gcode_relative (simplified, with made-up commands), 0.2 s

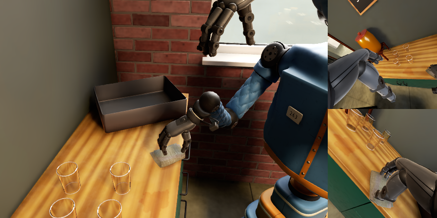R 531 -192 48, 8 -3 -100, 96 -26 9, 51, tips 16 13 124, 27 81 125, 6 81 125, -15 79 122. L 509 14 497, 0 0 -100, -100 0 0, 96, tips 17 13 122, 29 -106 123, 6 -107 125, -18 -107 121. Camera 847 452 656, -34 -79 -52, -92 39 0

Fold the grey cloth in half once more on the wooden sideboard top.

T1 G91 G1 X-14.7 Y5.1 Z4.9 A-2.1 B-6.4 C-2.9 S58.3
T1 M100 (ring) 0.1 1.0 -0.2
